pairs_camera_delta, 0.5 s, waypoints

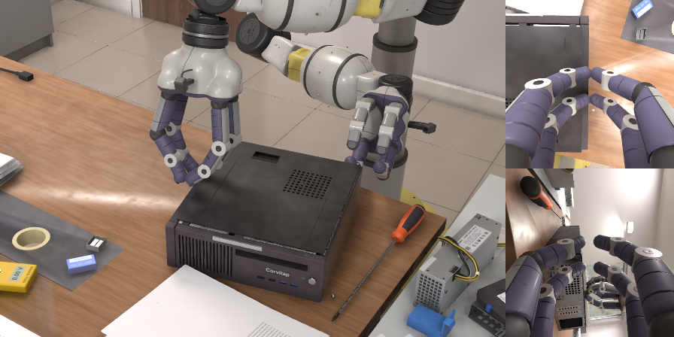R 229 -30 1550, -32 42 -85, 6 -89 -46, 14, tips 29 -20 235, 29 20 234, -29 20 234, -29 -21 235. L -112 1 1463, -11 94 31, -95 -20 25, 0, tips 29 13 234, 29 -9 234, -29 -11 233, -29 12 234. Camera 930, 2 -84 -55

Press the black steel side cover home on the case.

R: position x=+0 y=-4 z=-2 rotation rx=-0.1 ry=-0.1 rz=+0.1 grip=-1 index index_x=+0 index_y=+0 index_z=+0 middle middle_x=+0 middle_y=+1 middle_z=+0 ring ring_x=+0 ring_y=+3 ring_z=-2 | L: position x=+1 y=+1 z=+0 rotation rx=-0.1 ry=+0.0 rz=+0.0 grip=+1 thumb thumb_x=+0 thumb_y=-2 thumb_z=+0 index index_x=+0 index_y=+3 index_z=-1 middle middle_x=+0 middle_y=+0 middle_z=+0 ring ring_x=+0 ring_y=-3 ring_z=-1
